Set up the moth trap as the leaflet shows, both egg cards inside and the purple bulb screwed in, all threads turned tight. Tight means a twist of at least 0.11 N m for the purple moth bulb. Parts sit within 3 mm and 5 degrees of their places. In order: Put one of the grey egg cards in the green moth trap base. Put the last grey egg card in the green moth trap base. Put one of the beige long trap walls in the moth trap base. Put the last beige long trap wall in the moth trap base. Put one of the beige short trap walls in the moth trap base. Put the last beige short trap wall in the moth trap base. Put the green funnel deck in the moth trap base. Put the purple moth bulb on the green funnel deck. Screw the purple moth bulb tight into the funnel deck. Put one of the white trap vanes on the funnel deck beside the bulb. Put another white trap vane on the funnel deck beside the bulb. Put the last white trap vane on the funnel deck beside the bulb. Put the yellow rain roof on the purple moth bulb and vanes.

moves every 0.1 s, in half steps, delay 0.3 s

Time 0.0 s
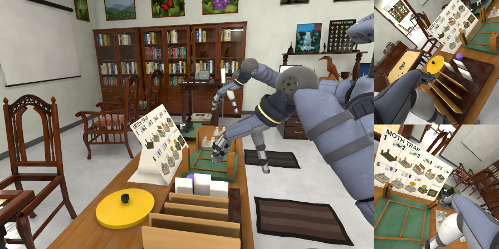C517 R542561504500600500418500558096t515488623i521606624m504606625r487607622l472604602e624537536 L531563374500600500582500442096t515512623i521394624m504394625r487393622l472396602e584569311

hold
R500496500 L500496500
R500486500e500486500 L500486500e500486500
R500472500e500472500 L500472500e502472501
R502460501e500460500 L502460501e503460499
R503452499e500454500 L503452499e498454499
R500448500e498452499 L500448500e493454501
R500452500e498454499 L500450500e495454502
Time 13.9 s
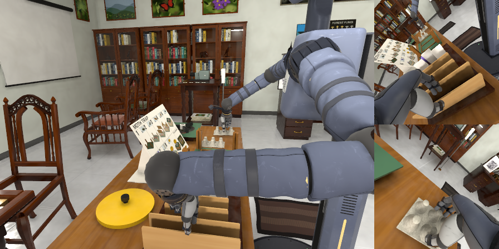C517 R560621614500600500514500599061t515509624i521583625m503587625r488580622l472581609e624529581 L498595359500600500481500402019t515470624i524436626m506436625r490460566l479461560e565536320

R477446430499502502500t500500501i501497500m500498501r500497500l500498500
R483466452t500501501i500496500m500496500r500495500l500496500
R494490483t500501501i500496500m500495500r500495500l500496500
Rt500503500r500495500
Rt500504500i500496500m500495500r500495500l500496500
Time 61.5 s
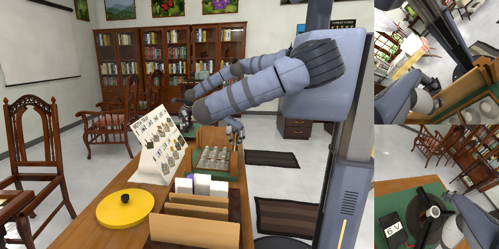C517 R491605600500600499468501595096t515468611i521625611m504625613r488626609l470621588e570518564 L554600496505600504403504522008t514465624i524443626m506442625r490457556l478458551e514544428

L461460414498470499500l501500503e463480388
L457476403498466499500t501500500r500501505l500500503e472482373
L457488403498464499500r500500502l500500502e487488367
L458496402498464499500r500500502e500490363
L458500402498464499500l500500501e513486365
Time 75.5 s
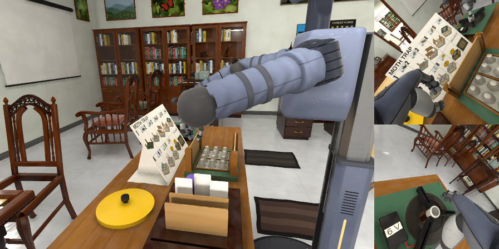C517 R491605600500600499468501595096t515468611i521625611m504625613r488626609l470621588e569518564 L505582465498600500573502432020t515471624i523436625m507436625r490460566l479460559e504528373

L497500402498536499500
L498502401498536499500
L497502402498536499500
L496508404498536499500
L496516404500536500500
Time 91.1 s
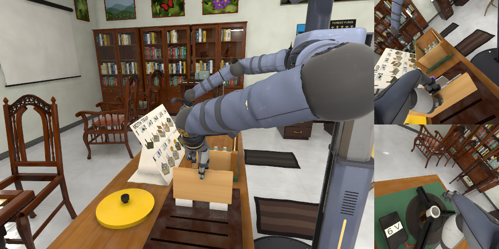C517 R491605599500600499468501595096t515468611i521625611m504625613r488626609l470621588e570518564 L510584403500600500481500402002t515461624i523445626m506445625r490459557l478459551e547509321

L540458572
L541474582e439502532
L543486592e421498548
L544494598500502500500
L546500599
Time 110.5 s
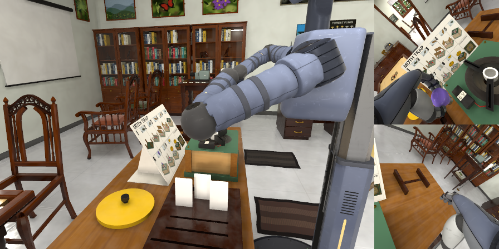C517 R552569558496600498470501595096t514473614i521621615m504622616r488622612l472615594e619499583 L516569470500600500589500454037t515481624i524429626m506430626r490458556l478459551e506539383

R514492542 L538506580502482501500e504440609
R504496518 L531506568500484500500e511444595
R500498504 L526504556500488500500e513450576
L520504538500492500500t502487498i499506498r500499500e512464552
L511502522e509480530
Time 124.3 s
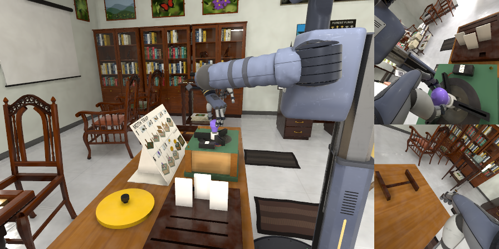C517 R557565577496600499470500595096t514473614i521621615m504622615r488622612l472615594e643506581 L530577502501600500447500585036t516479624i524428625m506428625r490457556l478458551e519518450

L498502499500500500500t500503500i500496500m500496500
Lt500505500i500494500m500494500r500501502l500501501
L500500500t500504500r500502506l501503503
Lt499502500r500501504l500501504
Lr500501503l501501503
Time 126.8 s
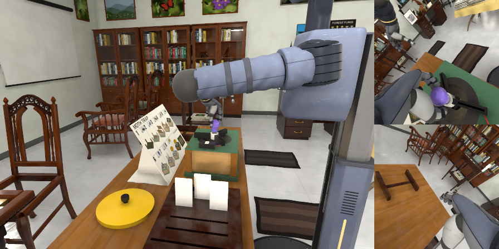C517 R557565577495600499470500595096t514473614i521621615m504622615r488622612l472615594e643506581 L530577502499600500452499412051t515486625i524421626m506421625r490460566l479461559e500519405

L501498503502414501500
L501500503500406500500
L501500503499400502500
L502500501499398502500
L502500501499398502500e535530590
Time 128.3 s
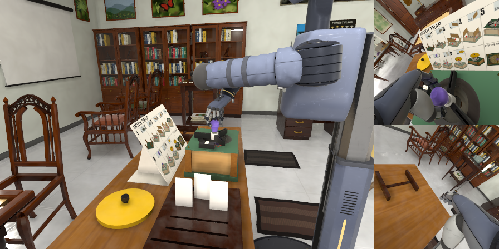C517 R557565577496600499470500595096t514473614i521621615m504622615r488622612l472615594e643506581 L530577502500600501589500546045t515483625i524424626m506424625r490460566l479461559e516516446

Lt501493499i499505499m500503499r500500499l500500499
L502500501t501487497i499507498m500505498r500500497l500500497
Lt501485497i499508498m500507498l501500497
Lt501485497i499510498m500508498r500500497
Lr500500497l501499497
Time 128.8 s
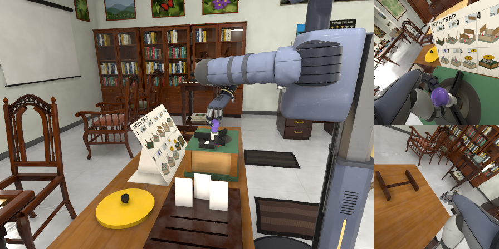C517 R557565577496600499470500595096t514473614i521621615m504622615r488622612l472615594e643506581 L530577502500600500576500565038t515480624i524428626m506427625r490460566l479461559e517514448

hold
Lr500500497l500500498
Lr500499497l500500498
hold
L500500500500508500500
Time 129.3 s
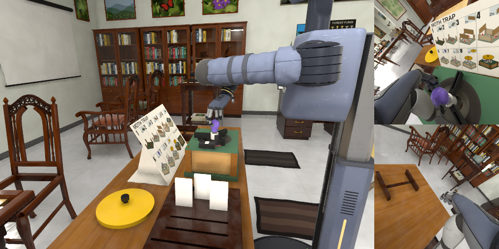C517 R557565577496600499470500595096t514473614i521621615m504622615r488622612l472615594e643506581 L530577502500600500576500565036t515479624i525428626m507428625r490460560l479460554e517514448

L501500498500524500500r500499498l500499499
L501500498500552500500e482516474
L501500498500582500500e471530457
L501500498500596500500r500499499l500499499e464530441
L501500498500602500500e462534429
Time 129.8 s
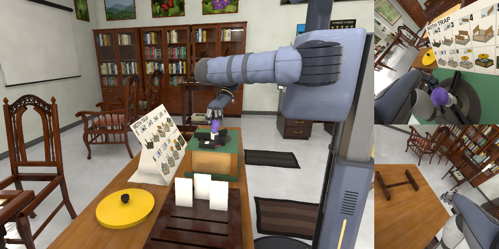C517 R557565577495600499470500595096t514473614i521621615m504622615r488622612l472615594e643506581 L530577502500600500581500559036t515479624i525428626m507428625r490459558l479460552e517513448

L501500498500602500500
L501500498502602501500
L501500498502602501500
L501500498501602498500
L502502496501604498500e474466415
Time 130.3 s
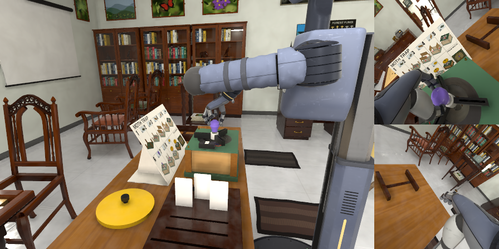C517 R557565577495600498470500595096t514473614i521621615m504622615r488622612l472615594e643506581 L530577502500600500594500467036t515479624i525428626m507428625r490458556l478459551e507520431

L502502496501604498500
L502502496499592497500
L502502496501580498500
L502502496501572498500
L500500496499566497500
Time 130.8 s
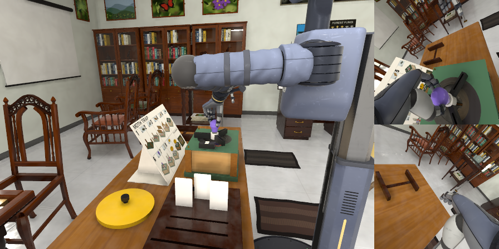C517 R557565577496600499470500595096t514473614i521621615m504622615r488622612l472615594e643506581 L530577502499600500527500404036t515478624i525428626m507428625r490458556l478459551e500511410

L499500497498562499500
L499500497500560500500e499530502
L499500497501564498500e501570503
L499500497499574497500e507590516
L499500497498584499500
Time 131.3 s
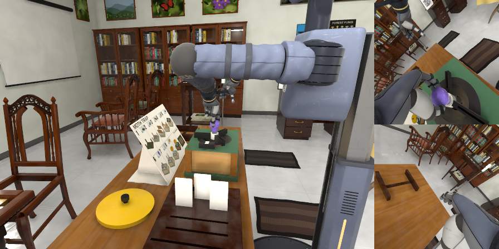C517 R557565577495600498470500595096t514473614i521621615m504622615r488622612l472615594e643506581 L530577502499600500464499407036t514478624i524428626m507428625r490458556l478459551e499504407

L499502497500592500500
L501502498500600500500
L501500498500602500500
L501500498500602500500t504486497r499499500e536494593
L500502500499602502500
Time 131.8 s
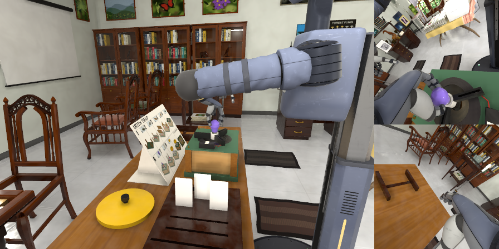C517 R557565577495600499470500595096t514473614i521621615m504622615r488622612l472615594e643506581 L530577502500600500409500458036t514478624i524428626m507428625r490458556l478459551e502521415

L500500500499602502500
L499500497499602502500e547480581
L499502497499602502500
L499500497499602502500
L498500499500596500500t501489498i499507499m500505499e531476540
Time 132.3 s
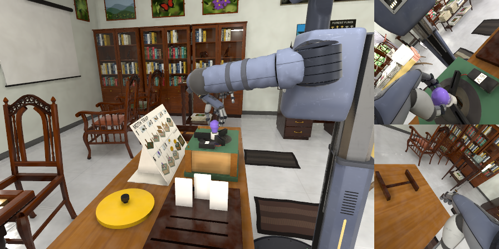C517 R557565577495600499470500595096t514473614i521621615m504622615r488622612l472615594e643506581 L530577502501600501414500551036t516479624i524428626m507429625r489457556l478459551e512521439

L498500499498560499500t500496500i500502500m500502500
Lt500501500i500499500m500499500
Lt500502500i500498500m500498500
Lt500503500i500497500m500496500
Lt500504500i500496500m500496500
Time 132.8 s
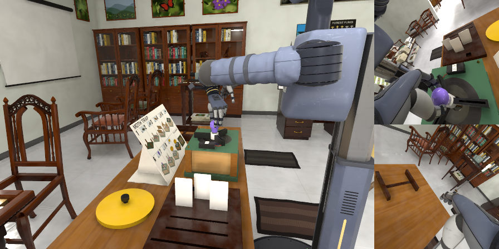C517 R557565577495600499470500595096t514473614i521621615m504622615r488622612l472615594e643506581 L530577502500600499471501596037t516480625i525428626m506428626r489457556l478459551e521515452

Lt500505500i500494500m500494500r500502503l500500503
Lt500503500r500501503l500501503
Li499498500r500502506l501502506
Lr500500504l501501503
L500500500502498501500r500500504l500500503
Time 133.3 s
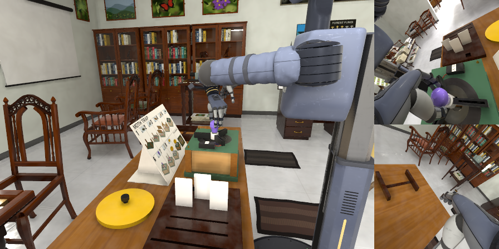C517 R557565577495600499470500595096t514473614i521621615m504622615r488622612l472615594e643506581 L530577502500600499471501596049t515485625i524422626m507422626r490458558l478459553e521515452

L500500500502488501500l500500502
L500500500500470500500r500500502
L501500498500438500500l501500501
L499500497500412500500r500501501l501500501e469516458
L496500498500402500500r500501501
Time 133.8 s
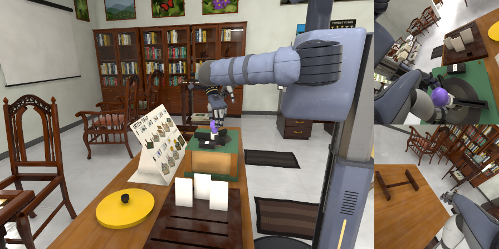C517 R557565577495600499470500595096t514473614i521621615m504622615r488622612l472615594e643506581 L530577502500600500465500594051t515486625i524421626m507420626r490459564l478460558e520516452

L496500498500398500500
L499500497501398498500r500500501e451516418
L501498498501398498500
L499498497500398500500e457508403
L499500497502398501500
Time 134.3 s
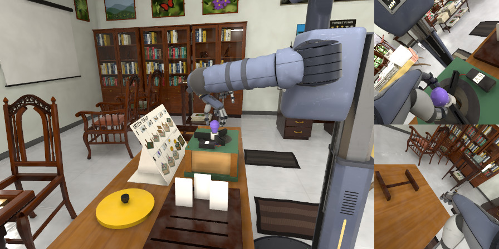C517 R557565577495600499470500595096t514473614i521621615m504622615r488622612l472615594e643506581 L530578502500600499406500535051t515486625i524421626m506420626r490460565l479460559e512521440

L501500498503398499500e469492407
L501500498503400499500
L501498498503410499500e481458435
L503498499503424499500
L503500499502430501500
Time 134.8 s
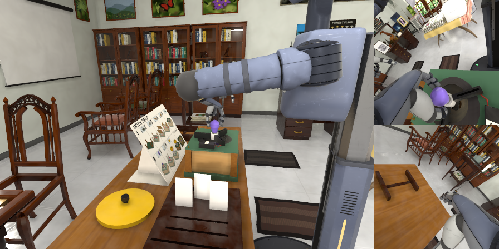C517 R557565577496600498470500595096t514473614i521621615m504622615r488622612l472615594e643506581 L530578502500600499417499444051t516486625i524421626m506420626r490459566l479460559e502521416

L503500499500432500500e495482479
L501498498500432500500e499522481
L501500498500430500500
L500500500500424500500e504536505
L502500501500416500500
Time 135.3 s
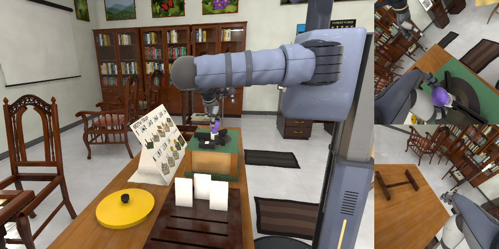C517 R557565577496600498470500595096t514473614i521621615m504622615r488622612l472615594e643506581 L530577502500600500474500404051t516486625i524421626m506420626r490459566l479460559e499512405

L501500503500408500500
L501500503502402501500
L501500503499398502500e523530579
L502500501499398502500
L502500501497398501500e538524592
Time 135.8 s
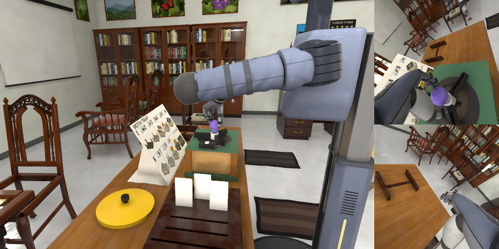C517 R557565577495600499470500595096t514473614i521621615m504622615r488622612l472615594e643506581 L530577502501600500549500413051t516486625i524421626m506420626r490459566l479460559e501522408

L502500501497398501500e541510591
L502500501497398501500e540488588
L503502499496398500500t499498500i500503500m500502500e535448586
L500500500496398500500t499495500i500506500m500506500e532418579
L498498499497398501500t500495500i500506500e534428567
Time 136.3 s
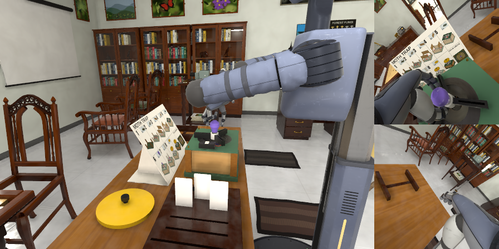C517 R557565577496600499470500595096t514473614i521621615m504622615r488622612l472615594e643506581 L530577502500600501600500490051t516486625i524421626m506420626r490459566l479460559e509529430

L500498500497426501500t500495500i500506500m500506500e527460542
L503498499498468499500t500495500i500507500m500506500
L501498498t500495500i500502500m500501500
Lt500498499i500504499m500502499
Lt501492498i499506498m500504498r500500499l500500499
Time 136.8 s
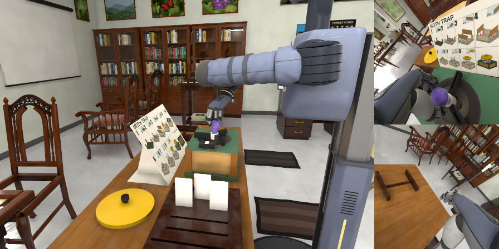C517 R557565577495600499470500595096t514473614i521621615m504622615r488622612l472615594e643506581 L530577502499600500576501565039t515481625i524427626m507426626r490459566l479460559e517515448

Lt501486497i499509498m500507498r500500497l500500497
Lt501485497i499509498m499507498
Lr500500497
Li498509498r500500497l501499498
Ll501499498
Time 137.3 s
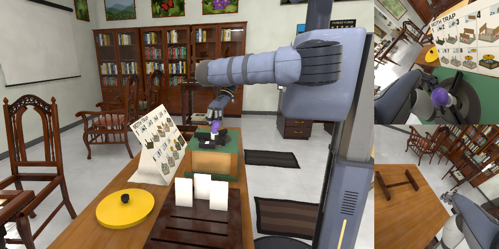C517 R557565577496600499470500595096t514473614i521621615m504622615r488622612l472615594e643506581 L530577502500600500576500565036t515479624i524429626m507428625r490459564l478460557e517515449

Lr500500497l501499498
hold
Lr500499497l500500498
L501500498500510500500
L501500498500524500500r500499498l500500498e493506492
L503500499500552500500e481512473
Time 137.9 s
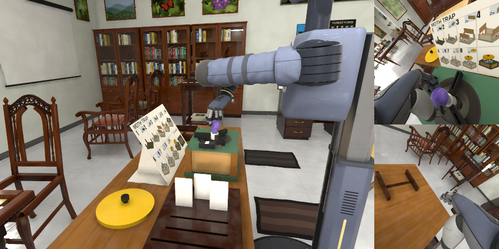C517 R557565577496600499470500595096t514473614i521621615m504622615r488622612l472615594e643506581 L530577502500600500576500565036t515479624i524429626m506428625r490459560l479459554e517515449

L503500499501582498500e471526457
L503500499501598498500t499486497i499510498m501506498r500499499l500499499e463532439
L504500497502602501500e460526428
L504500497502602501500
L504500497500602500500
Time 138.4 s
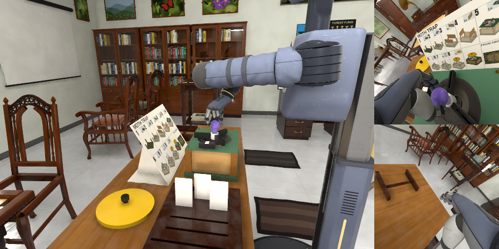C517 R557565577495600498470500595096t514473614i521621615m504622615r488622612l472615594e643506581 L530577502500600500595500532036t516479624i523428626m506428625r490458557l478459552e514518443

L504500497500604500500
L502500496501604498500
L502500496501604498500e472466414
L503500495501602498500
L503500495501594498500
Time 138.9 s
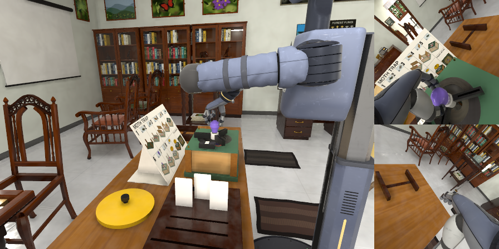C517 R557565577495600498470500595096t514473614i521621615m504622615r488622612l472615594e643506581 L530578502500600500581500441036t514479624i524428626m507428625r490458556l478458551e503517423

L503502495501582498500
L503500495501572498500t503487498m500508498r500499499
L500500496498566499500
L499500497498562499500
L499500497501558498500
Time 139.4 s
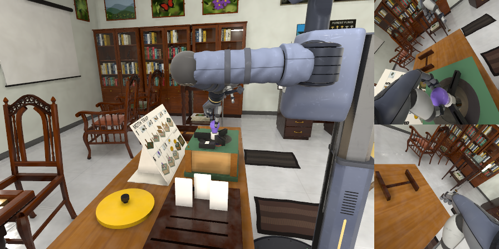C517 R557565577496600498470500595096t514473614i521621615m504622615r488622612l472615594e643506581 L531578502500600500505500400036t513478624i524428626m507427625r490458556l478458551e499508407

L500500496501560498500e500564500
L500500496500570500500e505588507
L500500496498578499500
L500502496498586499500
L499502497498596499500
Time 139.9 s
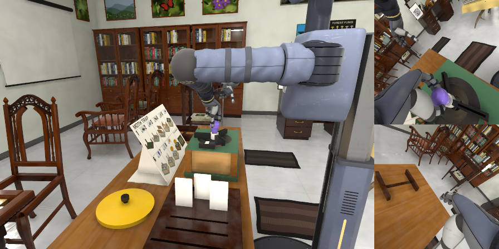C517 R557565577495600499470500595096t514473614i521621615m504622615r488622612l472615594e643506581 L530578502499600500449500414036t514478624i524428626m507428625r490457556l478458551e499510408

L499500497498600499500
L499500497500602500500e534498592
L501500498500602500500
L501500498499602502500
L499500497499602502500e547482585
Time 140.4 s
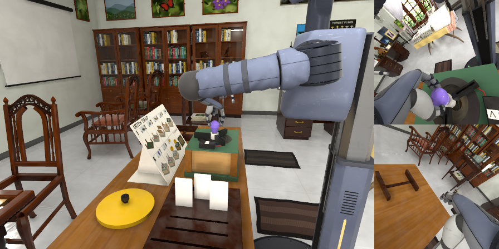C517 R557565577495600499470500595096t514473614i521621615m504622615r488622612l472615594e643506581 L530578502500600500402500480036t514479624i524429626m507428625r490457556l478458551e504522423

L499500497499602502500
L499500497499602502500
L500500500500602500500t495487497i500507498m500504499e535478544
L503500504500574500500t496494499i500502500m500502500
L507500504500532500500t497502500i500497501m500499500
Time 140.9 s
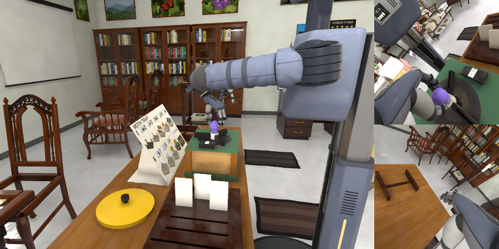C517 R557565577496600499470500595096t514473614i521621615m504622615r488622612l472615594e643506581 L530578502500600500427500569035t520479625i523430626m506429625r490457556l478458551e515519445

Lt496504501i500495501m500498500
Lt496505500i500494500m500497500
Lt497504500i500495500m500496500
L500502500500500500500t497506500i500492500m500494500r500501502l500501501
Lt496504500i500494500r500502506l501502505
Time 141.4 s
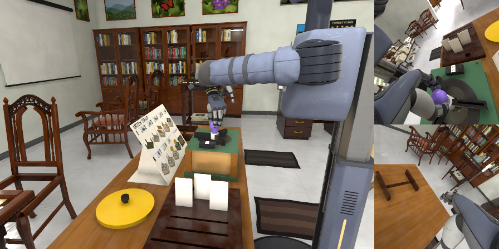C517 R557565577496600499470500595096t514473614i521621615m504622615r488622612l472615594e642506581 L530578502500600500471500596037t522480625i523430626m506428625r490457556l478458551e520515452

L500500500t496501500m500497500r500501504l500501504
Lr500503504l500501503
Lr500502504l501502503
L500500500500490500500l501502503
L500500500500476500500
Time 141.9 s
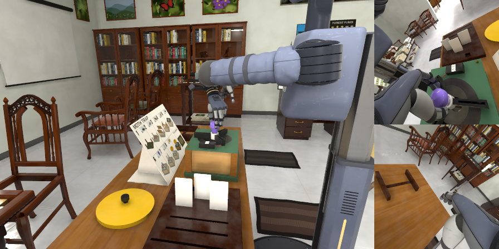C517 R557565577495600499470500595096t514473614i521621615m504622615r488622612l472615594e643506581 L530578502500600500471500596051t517487625i524421626m506421625r490459560l478460554e521516452

L500500500500454500500r500500502l500500501
L499500497500428500500l500499501e476512473
L499500497501416498500r500499501
L499498497503412499500r500499501l500499501
L499498497500412500500e460512437
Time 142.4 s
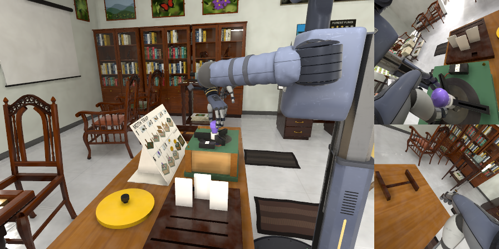C517 R557565577495600499470500595096t514473614i521621615m504622615r488622612l472615594e643506581 L530578502499600500454500589050t516486625i524420626m506421625r490461564l479462558e519517450

L499500497500412500500
L500500500500412500500e461512421
L500500500501412498500
L501500498503412499500e466502417
L501500498503414499500
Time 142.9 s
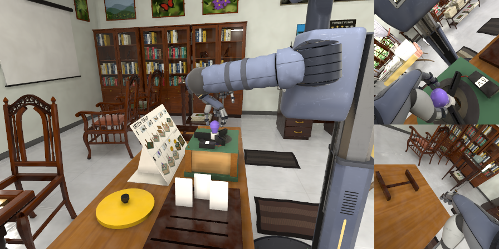C517 R557565577495600499470500595096t514473614i521621615m504622615r488622612l472615594e643506581 L530578502499600499404499527050t516486625i523420626m506421625r490460566l479461559e510521435

L501498498503440499500
L501500498501474498500
L500500500500494500500
hold
Lt499498500i500502500m500501500
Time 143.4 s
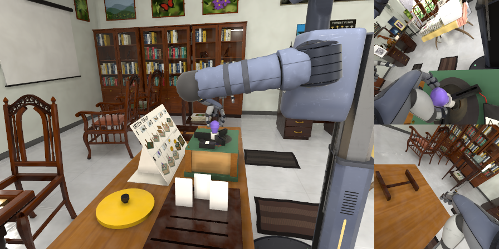C517 R557565577495600499470500595096t514473614i521621615m504622615r488622612l472615594e643506581 L530578502500600500411500454050t516486625i523420626m506421625r490460566l479461559e502522416

L500500500t499495500i500505500m500505500
L501502503i500505500
Lt500495499i500505499m500505500
Lt500495500i500506500m500505500
Lt500495500m500505500
